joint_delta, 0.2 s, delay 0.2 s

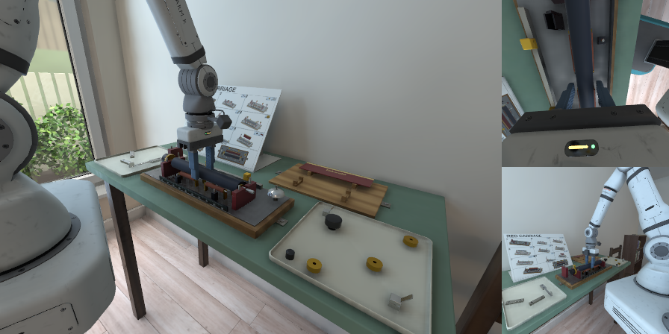R joints -19 19 134 0 27 92, 408 123 67, 1 0 -100, -95 -30 -1, 41. Torso joints 467. Base. Camera 179 -402 307, 55 75 -37, 81 -58 4

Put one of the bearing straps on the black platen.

R445442483500574446506
